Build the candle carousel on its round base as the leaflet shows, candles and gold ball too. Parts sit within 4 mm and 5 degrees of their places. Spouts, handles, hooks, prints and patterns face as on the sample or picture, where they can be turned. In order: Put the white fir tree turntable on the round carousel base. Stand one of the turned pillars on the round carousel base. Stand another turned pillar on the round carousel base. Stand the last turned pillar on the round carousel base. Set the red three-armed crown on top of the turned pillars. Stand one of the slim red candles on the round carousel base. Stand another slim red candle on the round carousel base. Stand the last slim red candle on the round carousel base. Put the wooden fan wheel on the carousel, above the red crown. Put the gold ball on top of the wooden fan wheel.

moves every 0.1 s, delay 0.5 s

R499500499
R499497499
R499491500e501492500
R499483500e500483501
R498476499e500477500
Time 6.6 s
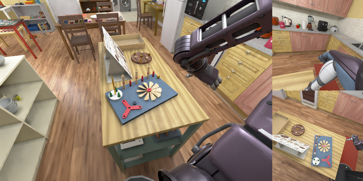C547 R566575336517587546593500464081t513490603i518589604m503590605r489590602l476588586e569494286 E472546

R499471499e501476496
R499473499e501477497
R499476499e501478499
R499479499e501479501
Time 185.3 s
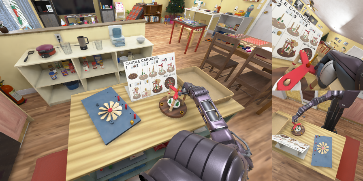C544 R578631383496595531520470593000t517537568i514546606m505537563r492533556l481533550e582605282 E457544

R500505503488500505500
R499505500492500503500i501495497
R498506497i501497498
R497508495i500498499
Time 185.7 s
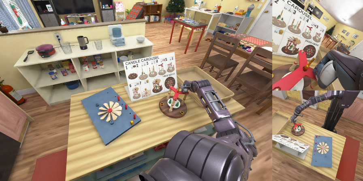C545 R578631383487598513521490597000t517536568i516532601m505537563r492533556l481533550e584598288 E457544

R497509495i500501501
R497511495i500502501
R497513495i499503502
Ri499505502
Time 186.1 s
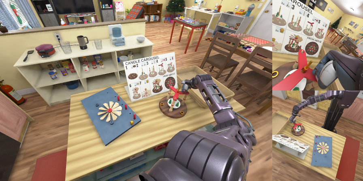C545 R578632384483599504521499598000t517536568i517528599m505537563r492533556l481533550e584595292 E457544

R498514498i498507503
hold
Ri498508503
R500514498i497509504
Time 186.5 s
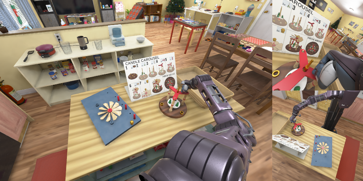C544 R578632384483599505521499598000t517535568i516531601m505537563r492533556l481533550e585595292 E457544

Ri497511505
Ri497512505
R500513498i496514505
R500511498i496515506
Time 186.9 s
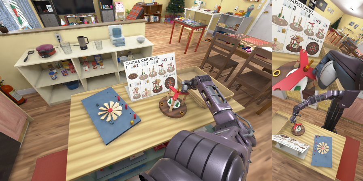C544 R578632384483598505521499598000t517535568i516530600m505537563r492533556l481533550e585595292 E457544

R499509497i495517506
R499507497
R499504497i495517506
R499502496499500500500
R499500496i495517505
R499498497i495517504
R499495498i496515503e503495499
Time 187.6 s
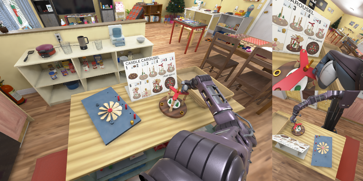C544 R578632383483598504521499598000t517536568i516533601m505537563r492533556l481533550e585595292 E457544

R498493499i497509501
R498493500i499500500
R498495499i501489498
R499496499i502486497
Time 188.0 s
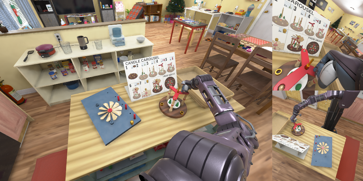C545 R578630381483598504521500598000t517537568i514545606m505537563r492533556l481533550e585595290 E457544

R499498499i502490498
hold
Ri500499500
hold
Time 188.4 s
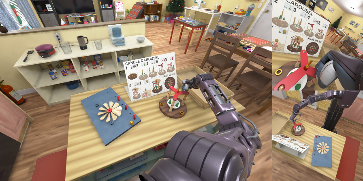C545 R577629380483599503521500598000t517537568i513550607m505537563r492533556l481533550e586594289 E457544

R499499499
R499494498500500501500
R498487496501499502500
R496480490501497504500
R493476483501496505500
R484478475501495507500e511496481
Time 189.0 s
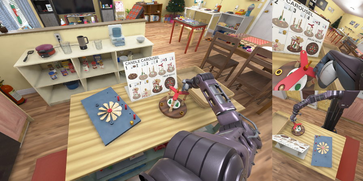C545 R577628380483599503521500598000t517537568i514540604m505537563r492533556l481533550e586594289 E457544

R473485472501494510500e510498478
R462498480501494511500
R456510493501494511500
R459516504501494509500
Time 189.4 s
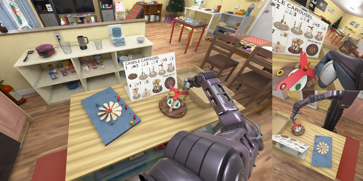C545 R576622378479598504519500598000t517537568i514540605m505537563r492533556l481533550e588594286 E457544

R467515508500496507500
R478509506500497505500
R486504502
hold
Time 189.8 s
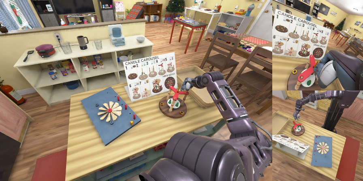C545 R565618369467594504511500599000t517537568i514540605m505537563r492533556l481533550e589595281 E457544

hold
hold
hold
Rt500501506i499507502
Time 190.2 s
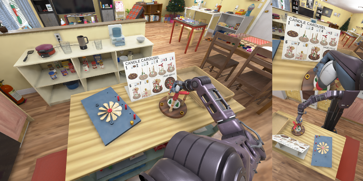C545 R553623371458591502505500600000t517537568i514540605m505537563r492533556l481533550e586598283 E457544

Rt499493524i498523504
Rt496473535i498538501
Rt496457527i500539497l501500500
Rt497462512i500527496
Rt499476500
